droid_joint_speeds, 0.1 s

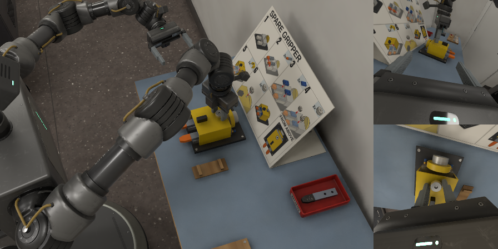R joints 114 -11 -133 55 -63 46 -39, 635 -37 90, 0 0 -100, 28 -96 0, 32. L joints 63 49 -55 77 -49 50 -130, 612 224 122, 10 -99 -12, -99 -10 5, 110. Torso joints 638. Base. Camera 263 -701 1190, 20 51 -84, 90 -43 -5

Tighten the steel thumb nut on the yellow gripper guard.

[0.00, -0.03, -0.10, 0.01, 0.14, 0.05, -2.16, 0.71, -0.01, 0.00, 0.00, 0.00, 0.01, 0.00, -0.01, 0.00, 0.006, 0.000, 0.000, 0.00]
